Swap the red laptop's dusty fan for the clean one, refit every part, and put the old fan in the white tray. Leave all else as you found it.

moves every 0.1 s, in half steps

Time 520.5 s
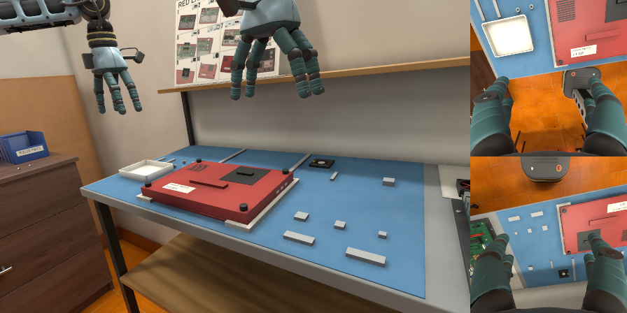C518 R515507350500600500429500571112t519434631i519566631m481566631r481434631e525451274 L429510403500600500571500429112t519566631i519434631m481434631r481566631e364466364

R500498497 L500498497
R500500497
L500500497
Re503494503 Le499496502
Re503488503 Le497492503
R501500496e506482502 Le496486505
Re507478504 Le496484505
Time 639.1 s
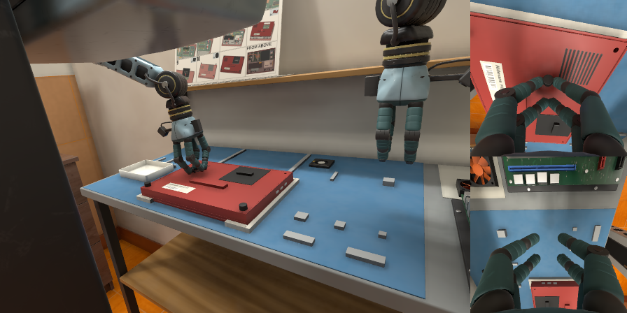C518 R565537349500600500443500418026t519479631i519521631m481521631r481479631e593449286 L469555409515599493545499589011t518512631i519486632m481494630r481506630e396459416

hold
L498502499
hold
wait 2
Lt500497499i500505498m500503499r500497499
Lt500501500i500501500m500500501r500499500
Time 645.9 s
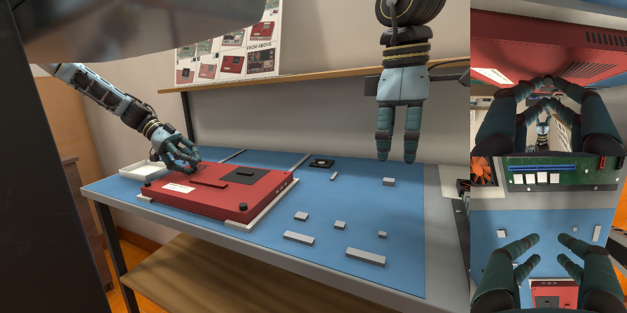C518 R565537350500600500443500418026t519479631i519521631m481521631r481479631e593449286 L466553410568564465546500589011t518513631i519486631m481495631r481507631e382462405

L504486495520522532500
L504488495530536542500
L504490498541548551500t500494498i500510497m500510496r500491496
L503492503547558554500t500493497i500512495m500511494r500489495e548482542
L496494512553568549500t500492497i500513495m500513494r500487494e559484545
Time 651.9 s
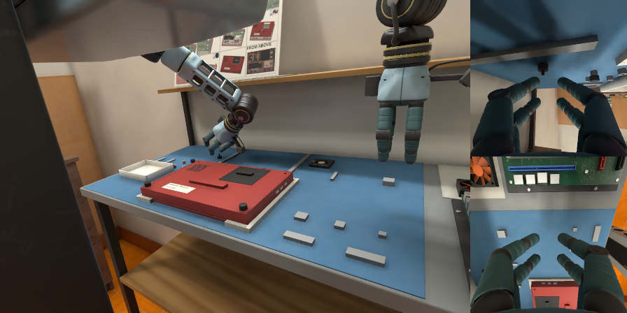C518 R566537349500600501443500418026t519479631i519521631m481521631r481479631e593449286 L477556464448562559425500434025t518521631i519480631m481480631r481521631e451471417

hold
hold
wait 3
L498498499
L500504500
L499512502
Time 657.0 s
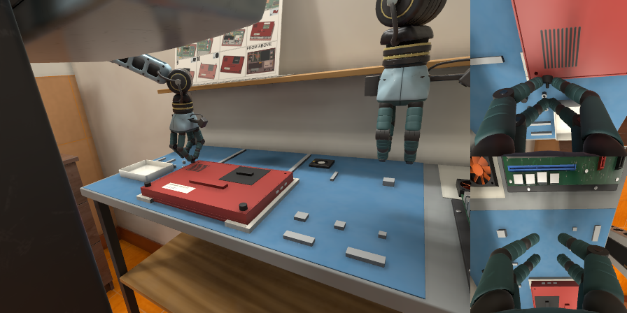C518 R565537349500600501443500418026t519479631i519521631m481521631r481479631e593449286 L458553433496600503437500423010t518511630i519485631m481495630r481506630e400457417

L456508415454486442500
L458510422459488446500
L467514439469490456500
L477518458478492470500
L486518476
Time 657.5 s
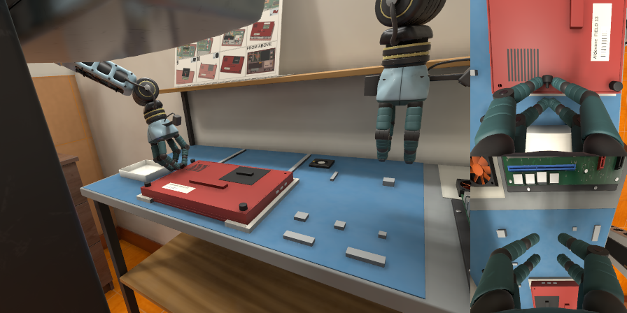C518 R565537349500600501443500418026t519479631i519521631m481521631r481479631e593449286 L452556420526595482442500419010t518511630i519485631m481495630r481506630e382458405

L493516489t500490496i500517493m500514493r500486493
Lt500494498i500511496m500509496r500491496
L498504496498500499500t500496499i500509497m500507497r500493497
hold
Lt500495498
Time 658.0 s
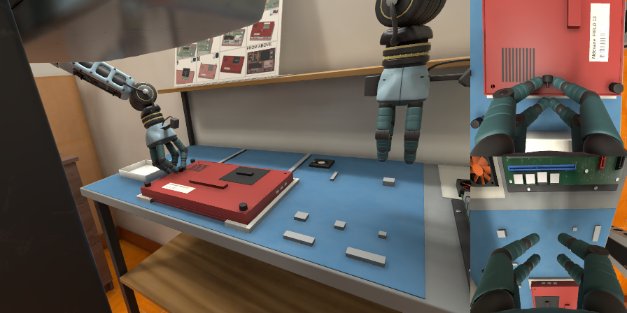C518 R565537349500600500443500418026t519479631i519521631m481521631r481479631e593449286 L451558419529593479443500418011t518512631i519485631m481495631r481506630e381458405

hold
hold
Lt500497499i500505498m500504498r500496498
Lt500500501i500501500m500501500r500499500
Lt500502500i500498500m500498500r500502500
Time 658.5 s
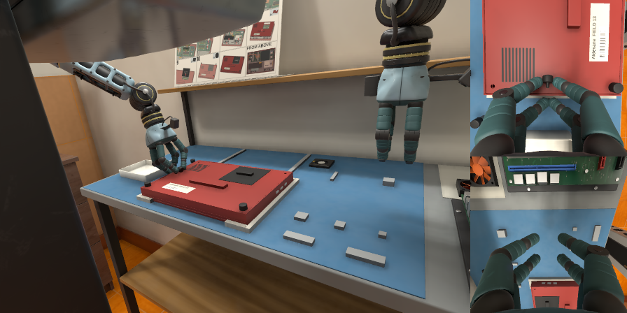C518 R565537350500600500443500418026t519479631i519521631m481521631r481479631e593449286 L451558419529593479443500418012t518513631i519484631m481494631r481507631e381458405

Lt500504500i500496500m500496500r500504500
Lt500509499i500491500m500487500r500512500
Lt500507500m500487500
Lt500503500i500498500r500509500
Li500502500
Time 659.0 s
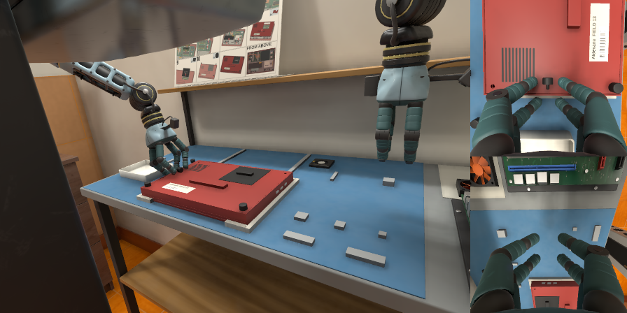C518 R565537349500600500443500418026t519479631i519521631m481521631r481479631e593449286 L451558419529593479443500418028t518521631i519477631m481481631r481519631e381458405

hold
hold
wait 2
L500496497503500503500
L500492497506500508500
L503488497512500517500
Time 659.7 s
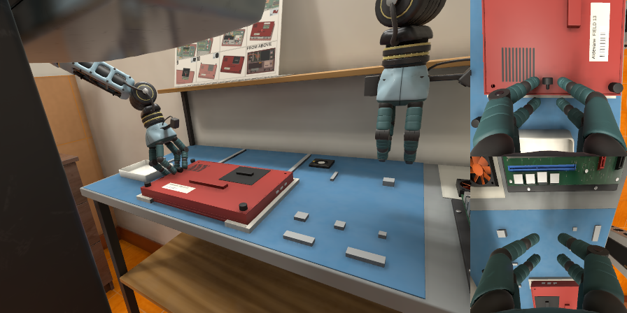C518 R565537350500600500443500418026t519479631i519521631m481521631r481479631e593449286 L451558419528594480443500418025t518520631i519479631m481480631r481520631e381458405

L503486497518500528500
L505486497527500537500
L505486497531500544500
L507486495535500546500e557500544
L508486496533500548500e570504550
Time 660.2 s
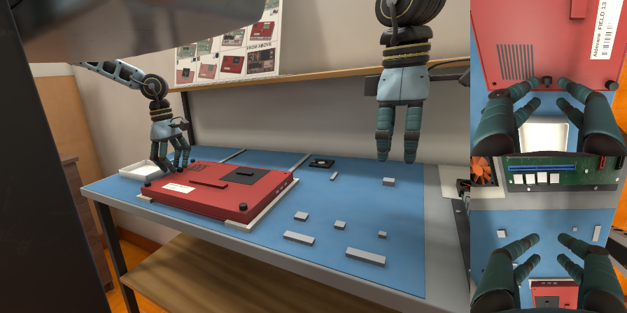C518 R565537349500600500443500418026t519479631i519521631m481521631r481479631e593449286 L451555419503600497443499418025t518520631i519479631m481480631r481520631e386458409

L508488496535500549500e584510553
L508490496535500549500e599514552
L509492495535500549500
L511492493535500549500
L509496492533500545500
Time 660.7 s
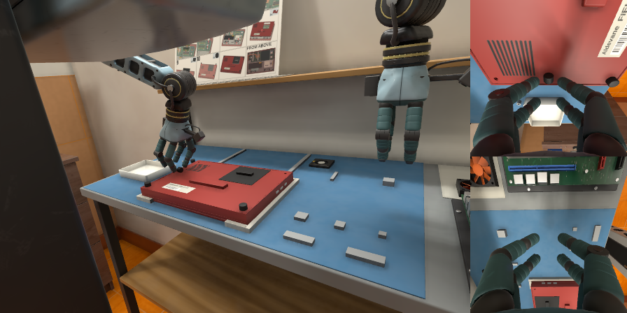C518 R565537349500600500443500418026t519479631i519521631m481521631r481479631e593449286 L452553419470593520443500418025t518520631i519479631m481480631r481520631e405461419

L509498492530500542500
L506498492523500535500
L505500494518500525500
L504500495512502517500
hold
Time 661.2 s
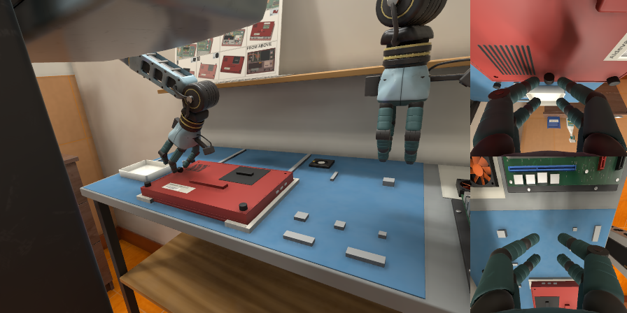C518 R566537349500600500443500418026t519479631i519521631m481521631r481479631e593449286 L453553418450580534443500418025t518520631i519479631m481480631r481520631e422465422

L500500497503500505500
L498498499502500501500
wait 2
L498500499
hold
L498502499
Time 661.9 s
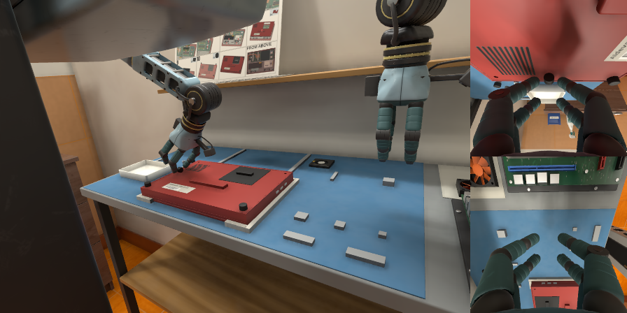C518 R565537349500600501443500418026t519479631i519521631m481521631r481479631e593449286 L454553418449578535443500418025t518520631i519479631m481480631r481520631e423466422

L497502500
hold
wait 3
L498502499
hold
L498504499
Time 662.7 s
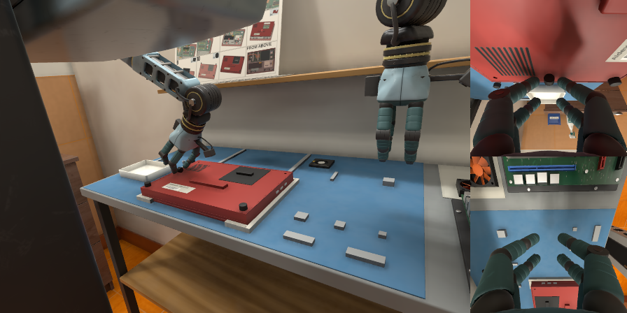C518 R565537349500600501443500418026t519479631i519521631m481521631r481479631e593449286 L453553418449578535443500418025t518520631i519479631m481480631r481520631e423466422

hold
hold
L500502497
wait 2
Lt500495500i500505500m500505500r500496500
hold
Lt500495500i500505500m500505500r500496500
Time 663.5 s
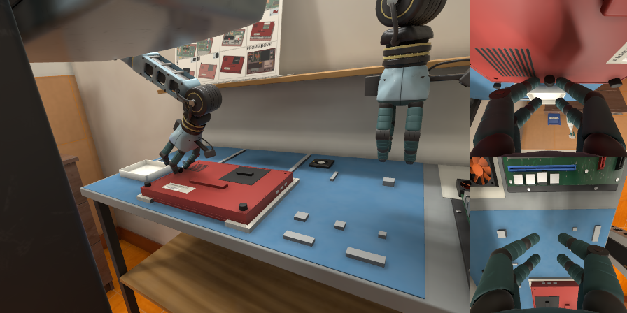C518 R565537349500600501443500418026t519479631i519521631m481521631r481479631e593449286 L454554418449578536443501418021t518517631i519480632m481483631r481518631e424466422

L497502497t500495500i500506499m500505500r500496500
Lt500495500i500507499m500505500r500496500
Lt500495500m500505500r500496500
Lt500495500m500505500r500496500
Lt501500500i500502499m500505500r500496500
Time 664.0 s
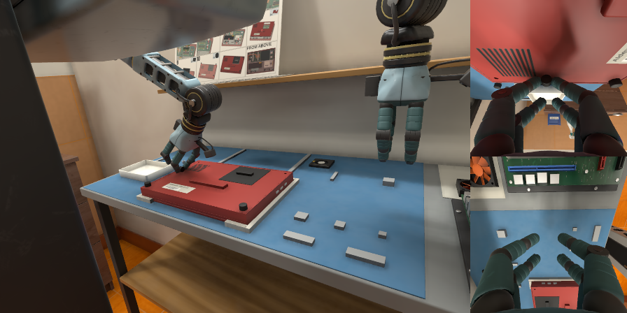C518 R566537349500600501443500418026t519479631i519521631m481521631r481479631e593449286 L454554418449578536443501418013t518511632i519482632m481489631r481513631e424466422

Lm500505500r500496500
Lt500501499m500505500r500496500
Li500502499r500496500
Li500501500r500496500
Lt500499500i500502499m500502499r500499499
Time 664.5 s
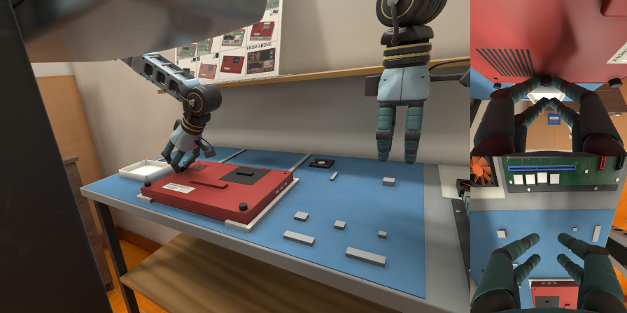C518 R565537349500600501443500418026t519479631i519521631m481521631r481479631e593449286 L454554418449578536443500418014t518512631i519481631m481494632r481508631e424466422

Lt500494498i500510497m500509495r500492496
Lt500490496i500517494m500516492r500486493
Lt500488494i500521491m500519489r500482490
Li500520492
hold
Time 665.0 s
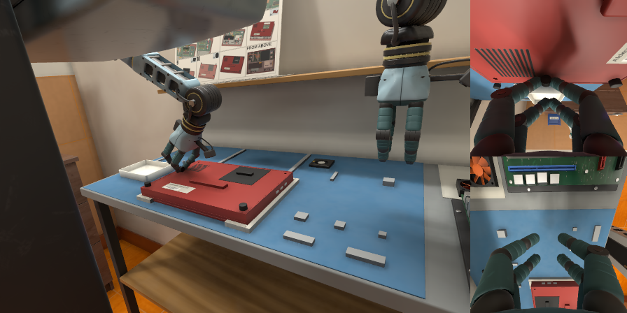C518 R565537349500600501443500418026t519479631i519521631m481521631r481479631e593449286 L453554418449578536443500418010t518509630i519483631m481496630r481507630e424466422

Lt500490496
hold
hold
L495498493
L492494491
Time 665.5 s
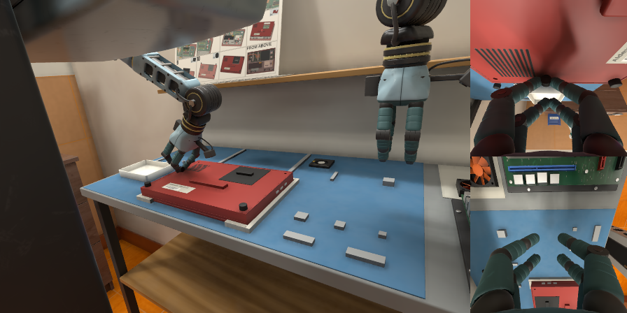C518 R565537349500600501443500418026t519479631i519521631m481521631r481479631e593449286 L453554418449578536443500418010t518509630i519483631m481496630r481507630e424466422

L491492492494500492500
L493490496488500483500t500493497i500513495m500512493r500488494
L494494501482500472500t500497499i500508498m500508497r500493497
L494496501477500465500
L493500502473500463500
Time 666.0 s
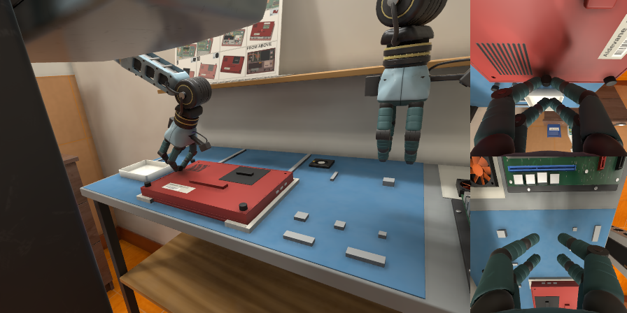C518 R565537349500600501443500418026t519479631i519521631m481521631r481479631e593449286 L452553417459587528443500418011t518510630i519483631m481496631r481507630e414463421

L496502502472500459500t500495498i500510496m500509495r500491496
L497504500472500459500t500493497i500512495m500511494r500489495
L497506500472500459500t500492497i500514495m500513493r500487494
L497506500475500461500t500491496i500515494m500515492r500485493
L496508502477500465500t500490495i500517493m500516491r500484492
